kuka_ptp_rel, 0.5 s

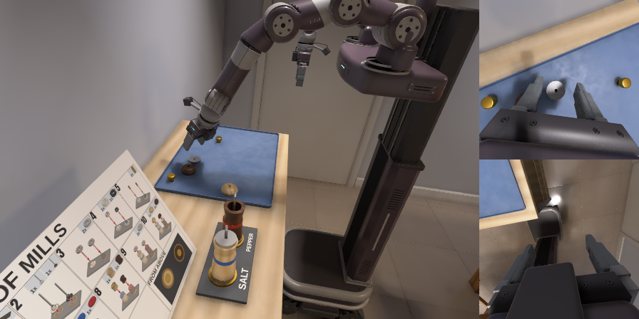R joints 7 10 47 125 -7 -2 1, 266 -212 1064, 0 0 -100, 0 -100 0, 94. L joints 9 76 20 56 78 21 64, 614 203 915, 42 -28 -86, -55 -83 0, 57. Torso joints 924. Base. Camera 347 1103 1431, 9 -85 -52, -98 -16 8

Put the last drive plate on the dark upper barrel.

R: PTP_REL {A1 -0.01, A2 0.03, A3 -0.05, A4 -0.01, A5 -0.02, A6 0.03, A7 0.02}
L: PTP_REL {A1 -0.03, A2 3.71, A3 -1.12, A4 -2.71, A5 -0.36, A6 0.02, A7 0.41}
